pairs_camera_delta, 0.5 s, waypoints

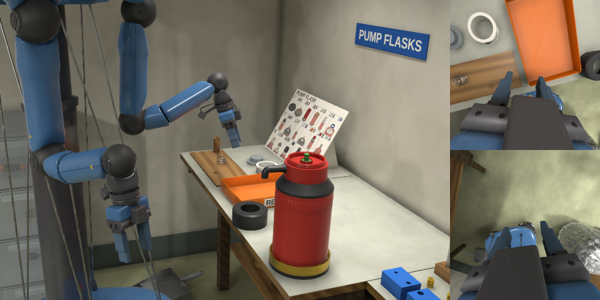R -212 238 1192, 12 97 23, -57 26 -78, 60. L 40 -29 1809, 29 92 28, -10 32 -94, 49. Base. Camera 735, 2 -94 -33

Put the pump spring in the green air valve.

L: position x=-27 y=+1 z=+128 rotation rx=+0.5 ry=-20.8 rz=-4.9 grip=+7 | base forward=+0 left=+0 turn_left=+0.0
